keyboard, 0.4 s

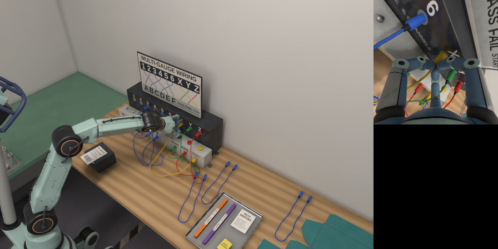R -74 1031 1194, 49 64 59, 87 -38 -31, 6, tips 0 -10 132, 10 6 130, -10 4 132. Base. Camera 1186, -2 65 76, 100 3 0

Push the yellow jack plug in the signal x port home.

> r1 x6
